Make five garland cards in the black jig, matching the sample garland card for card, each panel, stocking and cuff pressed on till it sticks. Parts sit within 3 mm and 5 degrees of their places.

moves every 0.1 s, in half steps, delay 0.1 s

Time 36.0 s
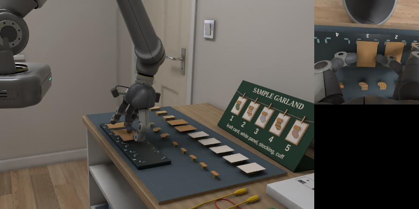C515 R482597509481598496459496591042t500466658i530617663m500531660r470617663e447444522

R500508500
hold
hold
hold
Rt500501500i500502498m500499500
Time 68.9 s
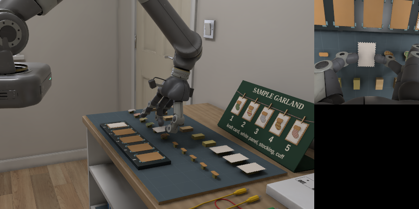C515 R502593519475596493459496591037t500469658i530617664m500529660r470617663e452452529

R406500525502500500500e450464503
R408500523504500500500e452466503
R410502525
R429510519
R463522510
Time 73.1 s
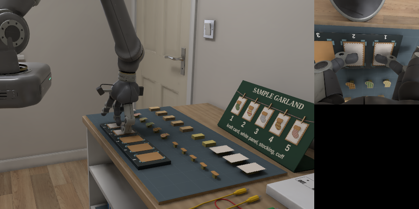C515 R470599533489599504459492591040t500468656i530623659m500531660r470625657e437441528

R500490502t500498503
R504476500
R529470483500500502500t500499501
R557472468498500504500
R581484460497500506500t500501499
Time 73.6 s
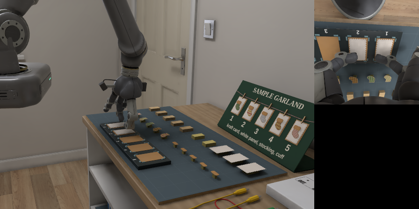C515 R477593530487599503459492591042t500466659i530623659m500531660r470625657e436439525

R592496453495502507500e549532507
R594500453493502507500
R594502453492500505500
R596502451494500505500
R596500451494500505500
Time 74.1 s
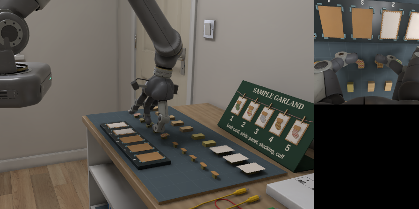C515 R500593518482598498460494591041t500467658i530623659m500531660r470625657e448447525

R594500451494500505500e558550492
R592500453494500505500e555554491
R594500453494502505500e559558482
R596500451494502505500e560562476
R596500451496500504500e559566470
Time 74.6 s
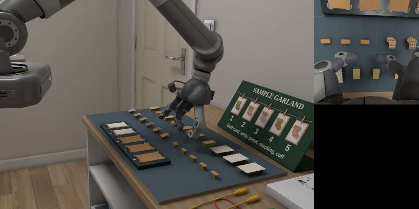C515 R526592505476597493461497592041t500467658i530623659m500531660r470625657e465462522

R594502453496500504500
R590504453494500505500
R582510458494500505500
R554520473
R523528488
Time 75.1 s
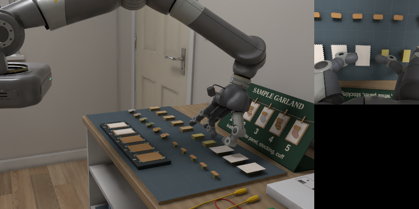C515 R551594492470595489461499592041t500467658i530623659m500531660r470625657e482483511

R506518497
hold
hold
hold
R500504502
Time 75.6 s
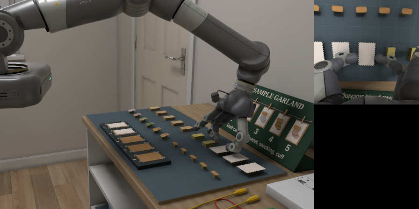C515 R552597491471595489461499592041t500467658i530623659m500531660r470625657e484488509

R500510502
R500512500
R500508500
R500504500
hold
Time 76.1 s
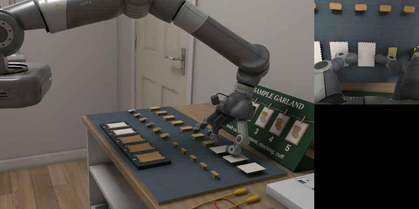C515 R552599492471595489461499592041t500467658i530623659m500531660r470625657e484489509

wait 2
Rt500506500i500502498m500495500
hold
Rm500495500
Rt500500499i500502498m500498499r500499501
Rt500501499i500499500m500497498r500495504
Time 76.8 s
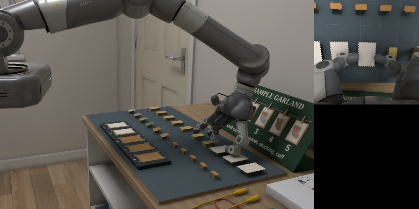C515 R552599492471595489461499592036t500469659i530622660m500529661r470625657e484489509

Ri500498502r500493506
Rt500502499i500498502m500496499r500493506
Ri500499500r500492506
hold
Ri500499501
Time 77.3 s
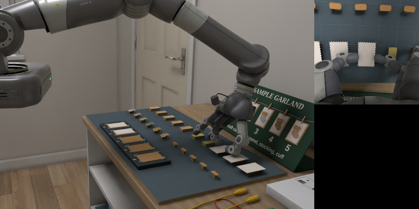C515 R552599492471595489461499592036t500469658i530617663m500528660r470615665e484489509

Ri500494504r500497502
R500492500i500494504m500497499
R500480500i500498501r500499501
R486472503i500501499m500498499r500501499
R463470508i500502498r500502498e474450525
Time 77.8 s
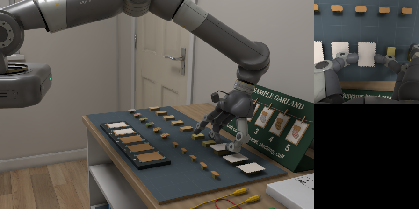C515 R551596492471595489461499592036t500469658i530613666m500528661r470612667e483485510

R437476516502498500500i500502499r500503498e463434532
R418488520502498498500i500503498r500503498e455428534
R408496523502500498500r500503498e451430533
R406496523504500500500e450436527
R404498525t500501500i500501499
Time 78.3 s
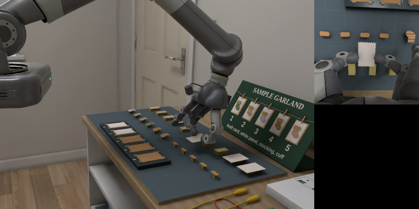C515 R529593498473596492460497592036t500469658i530616664m500529661r470616664e470466518

R404498523502500500500i500501499r500501499
R404498523502500500500
R406498523502500500500i500501499e451454513
R406500525504500500500e451456513
R406500525
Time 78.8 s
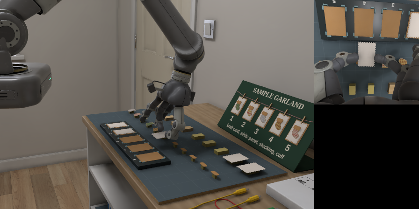C515 R505593503475597494460496592036t500469658i530617663m500528660r470617663e459454521

R406500523502500500500
R412502521504500500500
R431510517
R463520510e495504511
R486520505
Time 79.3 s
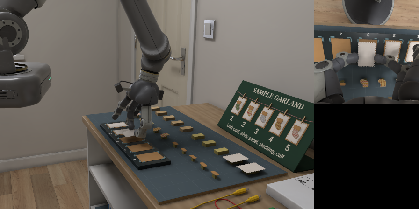C515 R482595509476597496460494591036t500469658i530617663m500528660r470617663e447444523

R498510500
hold
hold
hold
R502506500500498500500
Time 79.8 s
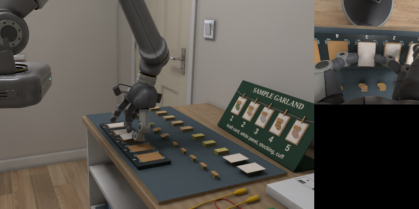C515 R481596509475597496460493591036t500469658i530617663m500528660r470617663e448445523

R504510500
R502510500
R500508500
R500504500
hold
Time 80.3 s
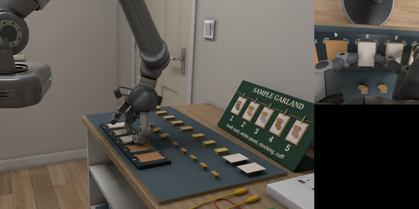C515 R482599509475597496459493591036t500469658i530617663m500528660r470617663e449447524

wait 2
Rm500499500
Rt500500501m500499500
Rt500498500m500502500
Rt500497500m500503500
hold
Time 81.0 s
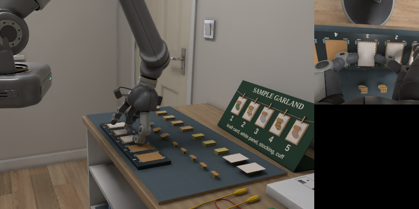C515 R482599509475597496459493591037t500469659i530617663m500528661r470617663e450447524

Ri500501499r500501499
hold
Ri500503498r500503498
Ri500505497r500505496
Rt500501500i500505496r500505496
Ri500503497r500504497
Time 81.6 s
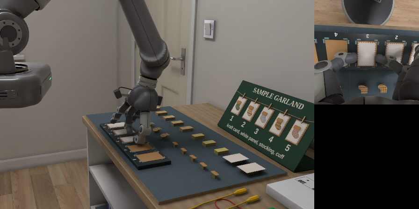C515 R482599509475597496459493591042t500466658i530623658m500531661r470622659e450447524

Ri500501499r500503498
hold
R500496500i500503497
R500490500i500505496
R495488507502500496500
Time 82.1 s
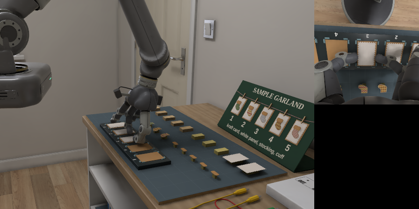C515 R482598509475597496459493591041t500467658i530621661m500531661r470625657e449446524

R488490517507500489500
R483496528511500485500
R481502532510500483500i500502498
R486506525509500485500
R493508511
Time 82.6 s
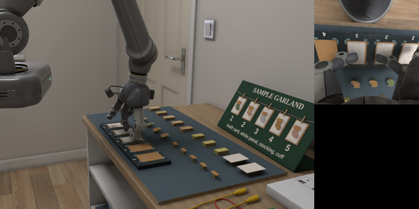C515 R478597516488599503458492590041t500467658i530623658m500531661r470625657e444440519

R498510502
R500512500
R500510500
hold
Rt500498501
